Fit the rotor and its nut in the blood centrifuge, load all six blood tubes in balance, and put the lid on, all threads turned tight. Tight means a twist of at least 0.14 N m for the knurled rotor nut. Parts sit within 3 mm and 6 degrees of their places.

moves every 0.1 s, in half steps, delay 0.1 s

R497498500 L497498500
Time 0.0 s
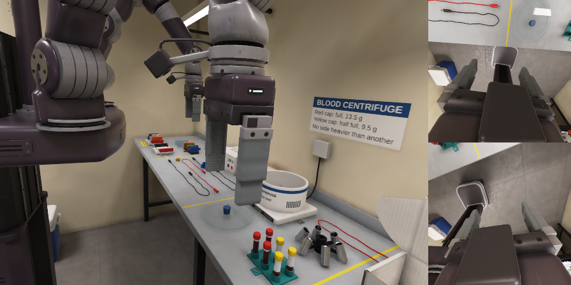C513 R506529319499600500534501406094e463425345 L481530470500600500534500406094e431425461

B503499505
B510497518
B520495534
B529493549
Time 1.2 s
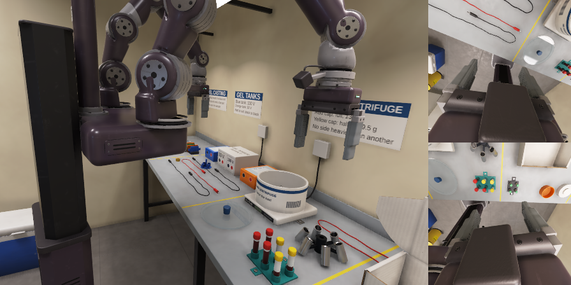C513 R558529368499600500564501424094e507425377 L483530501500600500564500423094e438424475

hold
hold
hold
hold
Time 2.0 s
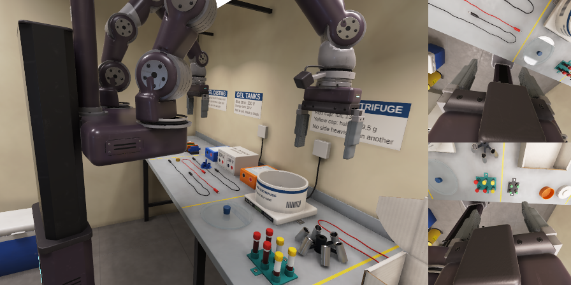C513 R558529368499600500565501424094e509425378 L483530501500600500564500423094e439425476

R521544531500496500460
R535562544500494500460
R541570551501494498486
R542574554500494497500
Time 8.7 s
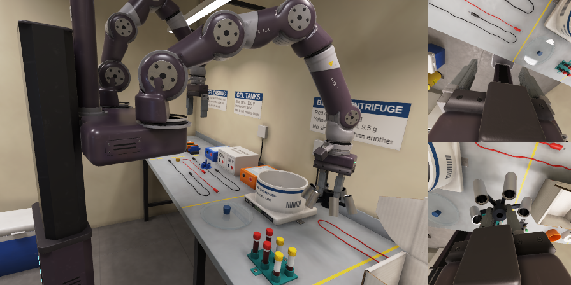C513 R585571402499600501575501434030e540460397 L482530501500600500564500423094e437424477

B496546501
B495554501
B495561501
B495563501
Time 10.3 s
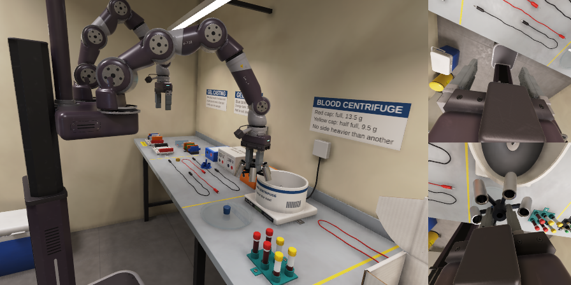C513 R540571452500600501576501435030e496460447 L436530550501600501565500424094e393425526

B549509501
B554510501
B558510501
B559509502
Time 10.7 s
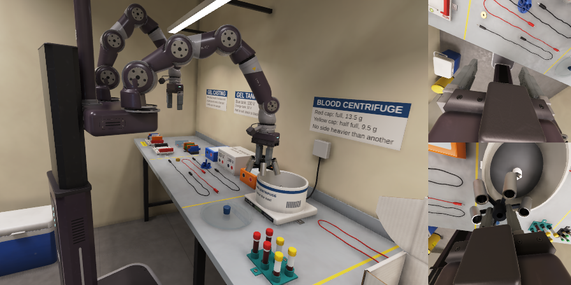C513 R553571470500600500576500435030e509460463 L449530568500600500565500424094e406425543

B559510502
B555509501
B549508501
B543507501
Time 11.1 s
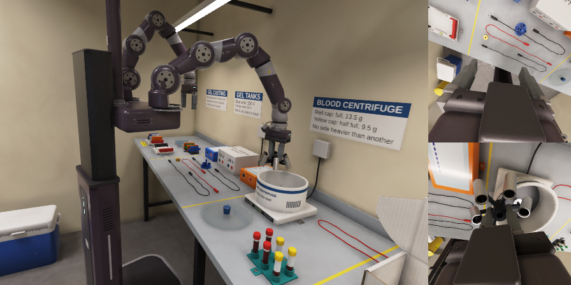C513 R568571488499600500576501435030e526460483 L464530586500600500565500424094e422424562

B535506501
B524504500
B513502500
hold
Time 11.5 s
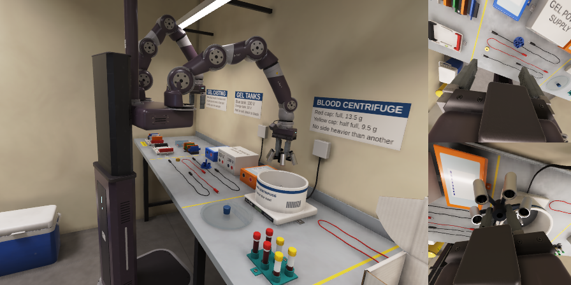C513 R580571503499600500576501435030e536460495 L476530600500600500566500425094e431424574

hold
hold
hold
hold
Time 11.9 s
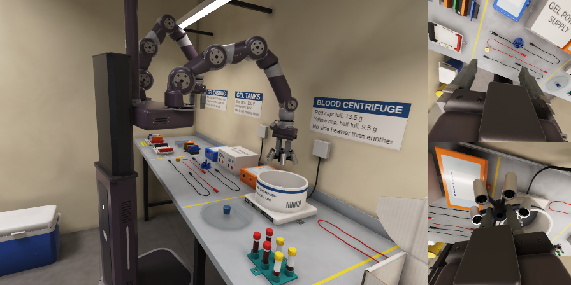C513 R580571503500600501576501435030e536460496 L475530600500600500566500425094e432424574

hold
hold
hold
hold
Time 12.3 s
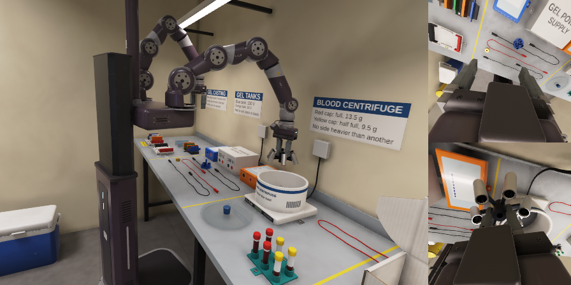C513 R581571504499600500576501435030e536460496 L476530601500600500566500425094e433424575

hold
R492488474500508500500
R484480445500518500500
R476472422500524500500
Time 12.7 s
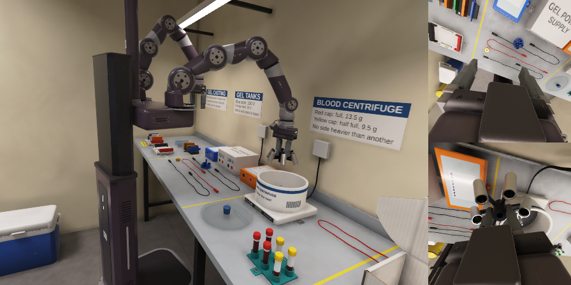C513 R580570501500600500575501434030e536459495 L476530601500600500566500425094e433424575

R473468409498528499500
R472468404498530499500
R473472407499530502500
R474482408499530502500
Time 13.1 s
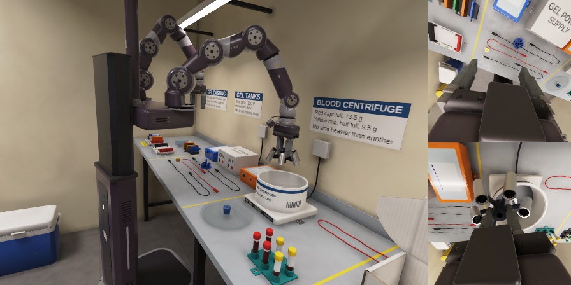C513 R575565483500600501560500420030e532452484 L476530600500600500566500425094e433424575

R477496415498528499500
R484522448498516499500
R490540477499506502500
R495532494
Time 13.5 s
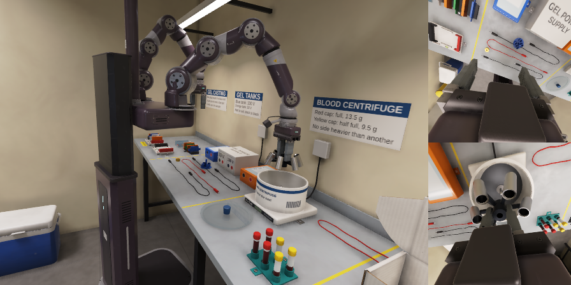C513 R571565466500600500544500410030e530451474 L476530601500600500566500425094e433425575

hold
hold
hold
hold
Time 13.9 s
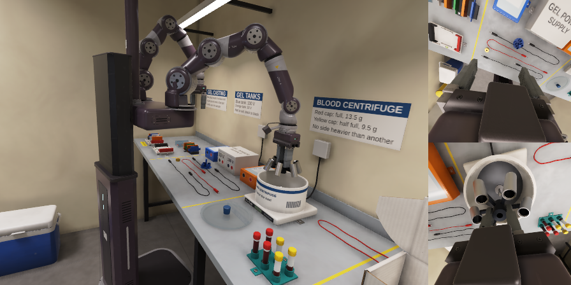C513 R570570466499600500544500410030e532455473 L476530601500600500566500425094e433424575

hold
hold
hold
hold
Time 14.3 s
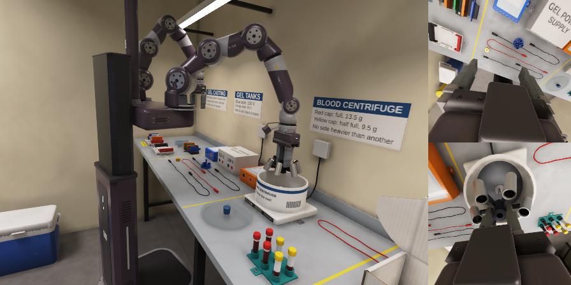C513 R570570466499600500544500410030e532455473 L476530601500600500566500425094e433425575

R499520502501502498500
R500544500
R500556500500502497500
R500552500
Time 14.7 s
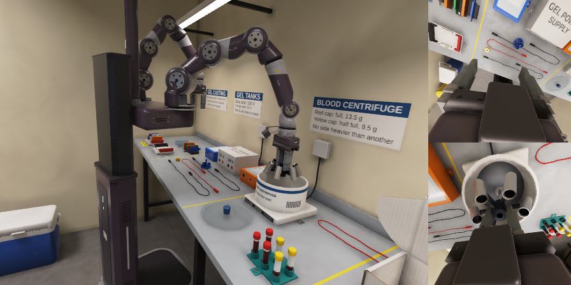C513 R571573466500600501543501410030e534459472 L476530601500600500566500425094e433425575

R499542502
R497530500
R497526500
R496530499
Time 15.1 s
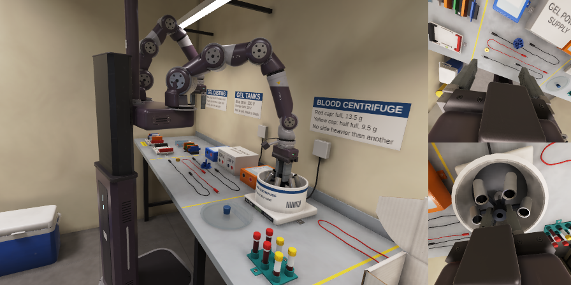C513 R571585466501600500543500410030e538467472 L476530601500600500566500425094e433424575

R497534500
R497540500
R496542502
R496538502
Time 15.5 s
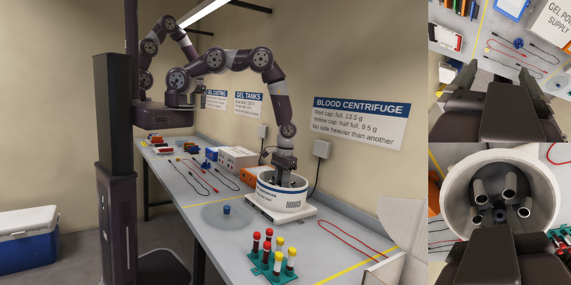C513 R571594465501600500543500410030e540474471 L476530601500600500566500425094e433424575

R496522502
hold
hold
hold
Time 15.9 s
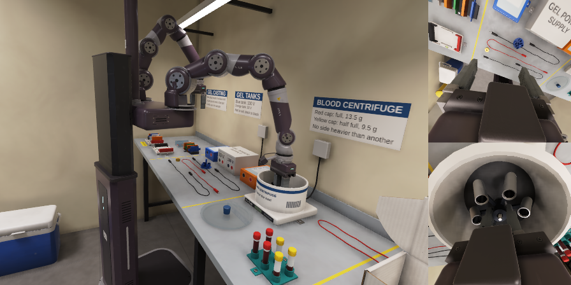C513 R571599465501600500543500409030e541479471 L476530601500600500566500425094e433424575

R496502502500500500511
hold
hold
hold
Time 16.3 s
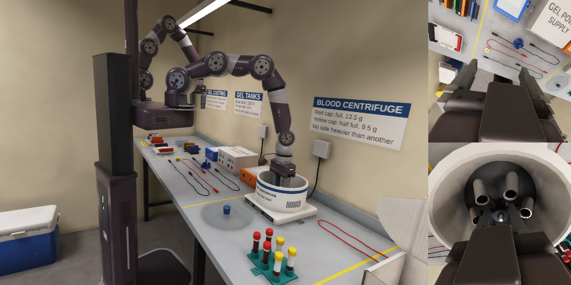C513 R571600466501600500543500410041e541480471 L476530601500600500566500425094e433425575

R498490499 L492498501500498500500
R498462499 L471502505500490500500
R496432502 L445508513500480500500
R489408512500496500500 L419512521500470500500
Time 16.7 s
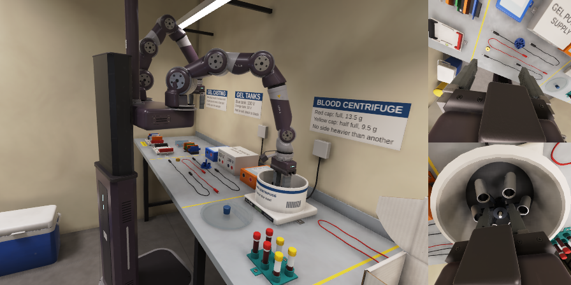C513 R571595466501600500543500409041e540477471 L472531602500600500569500428094e431424575

R479404527499490502509 L403514525500462500500
R463430555496480505500 L399514524500460500500
R448462581495474506500 L402514524500462500500
R442484594496470509500 L402516526502460501500
